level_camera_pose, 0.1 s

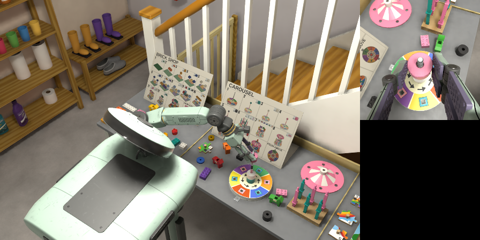R 233 1242 1121, 60 77 -21, -33 0 -94, 39. Base. Camera 1448, -4 67 74, 100 6 0
R558810530560577479467500406039 B500500500

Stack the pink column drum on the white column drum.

R558820530560577479467500406031
